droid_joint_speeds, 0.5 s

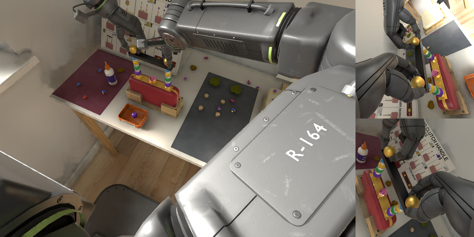R joints 106 31 -116 107 67 -45 56, 529 -32 254, -2 -1 -100, 84 54 -2, 17, tips 11 25 104, 20 54 105, 5 54 105, -8 33 51, -18 33 46. L joints 98 42 -107 98 107 -43 -21, 530 90 254, -1 2 -100, -36 93 2, 17, tips 15 -26 104, 20 -56 105, 5 -54 105, -8 -34 52, -17 -33 47. Torso joints 788. Base. Camera 149 -220 644, 47 17 -87, 41 -91 4

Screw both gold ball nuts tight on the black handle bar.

[0.12, -0.37, -0.08, -0.07, 0.08, -0.70, 1.27, 0.98, 0.001, 0.006, -0.002, -0.001, -0.006, -0.001, 0.000, -0.004, -0.002, 0.001, 0.002, -0.004, -0.001, 0.002, -0.005, -0.16, -0.32, 0.23, -0.62, 0.46, -0.86, -1.41, 0.98, -0.002, -0.001, -0.001, 0.000, 0.000, 0.000, 0.000, 0.000, 0.000, 0.000, 0.000, -0.005, -0.002, -0.002, -0.005, -0.003, 0.000, 0.000, 0.000]
